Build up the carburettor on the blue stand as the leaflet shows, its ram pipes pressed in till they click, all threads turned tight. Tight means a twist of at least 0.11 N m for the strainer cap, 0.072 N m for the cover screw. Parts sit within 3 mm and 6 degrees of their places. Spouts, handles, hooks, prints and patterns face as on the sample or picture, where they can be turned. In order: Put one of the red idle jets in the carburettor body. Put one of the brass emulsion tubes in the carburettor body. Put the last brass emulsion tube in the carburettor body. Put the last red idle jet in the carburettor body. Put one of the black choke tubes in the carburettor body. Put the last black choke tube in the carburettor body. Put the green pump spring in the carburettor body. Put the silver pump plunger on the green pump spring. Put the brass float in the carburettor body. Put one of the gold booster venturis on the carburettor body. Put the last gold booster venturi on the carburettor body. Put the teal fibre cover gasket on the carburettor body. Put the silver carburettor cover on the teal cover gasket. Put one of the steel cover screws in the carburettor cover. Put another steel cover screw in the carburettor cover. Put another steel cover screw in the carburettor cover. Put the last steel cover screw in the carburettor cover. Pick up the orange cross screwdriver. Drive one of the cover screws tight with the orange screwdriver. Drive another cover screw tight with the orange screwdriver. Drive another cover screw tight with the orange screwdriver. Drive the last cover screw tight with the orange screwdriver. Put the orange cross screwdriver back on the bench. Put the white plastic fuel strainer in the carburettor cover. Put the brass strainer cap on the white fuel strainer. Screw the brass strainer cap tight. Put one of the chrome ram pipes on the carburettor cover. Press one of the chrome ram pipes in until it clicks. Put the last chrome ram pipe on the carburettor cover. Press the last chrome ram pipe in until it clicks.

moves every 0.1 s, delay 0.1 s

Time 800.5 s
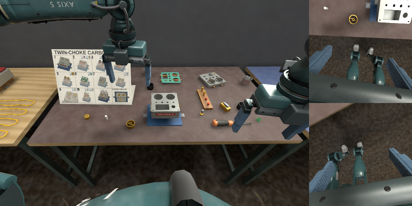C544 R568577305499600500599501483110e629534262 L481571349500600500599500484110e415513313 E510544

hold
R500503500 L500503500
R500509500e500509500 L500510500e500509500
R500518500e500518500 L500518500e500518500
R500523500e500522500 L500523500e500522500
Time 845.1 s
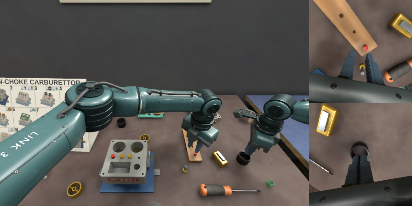C537 R590618331500600499549501587004e629541271 L540617334499600500565500424022e471547310 E500537

hold
hold
L499500500
L499503500
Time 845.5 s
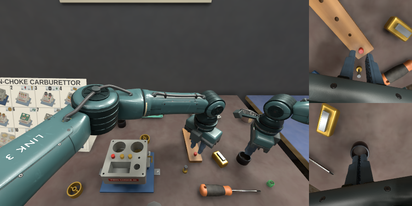C537 R589618331500600500550500587004e629541271 L541617334500600500565500424022e472547310 E500537

L500507499500499500500
L501511499
L501514499
L500513500
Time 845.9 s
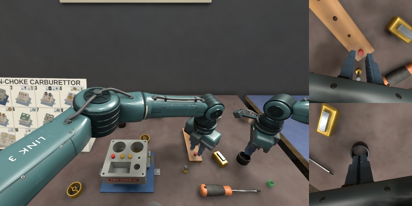C537 R589618331500600500550500587004e629541271 L541622334500600500566500425022e472550309 E500537

L500510500
L500506500
hold
hold
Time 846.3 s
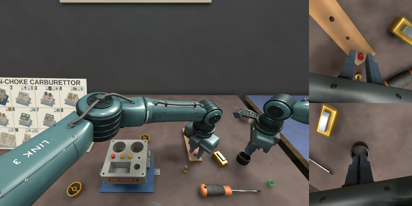C537 R589618331500600500550500587004e629541271 L541625334500600500566500425022e473552309 E500537

L500500500500500500487
hold
hold
hold
hold
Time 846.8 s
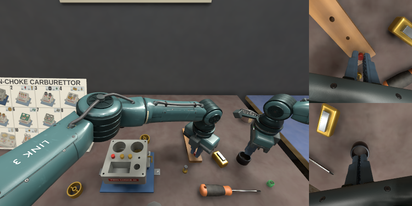C537 R589618331500600500550500587004e629541271 L541625334500600500566500425011e473552309 E500537

hold
L500493499
L499485499
L495476499
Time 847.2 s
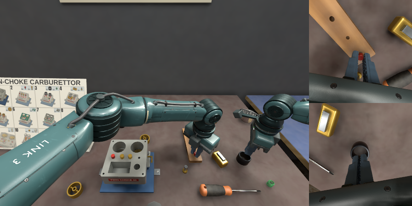C537 R589618331500600500550500587004e629541271 L541622334500600501566501425011e472550309 E500537

L489468497
Re500501500 L475462493e469473510
L462459489e456470511
L454460486e447470507
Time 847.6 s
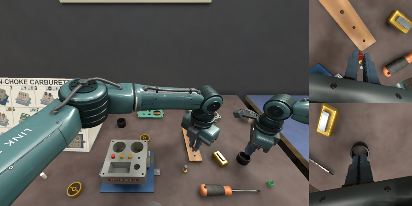C537 R589618331500600499550501587004e629541271 L533608331500600501566501425011e458539313 E500537

Re500498499 L451463485499501500500
L447468484
R500499501501500500500 L446473483
L444485483
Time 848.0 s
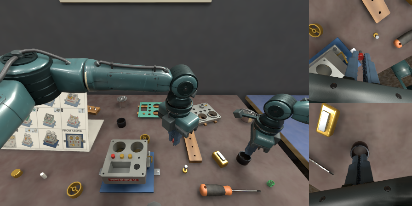C537 R589618331500600500550500587004e629541271 L511592325501600501565500424011e434530313 E500537

L446497484499501501500
L457511487e458502488
L472520492
L487518496
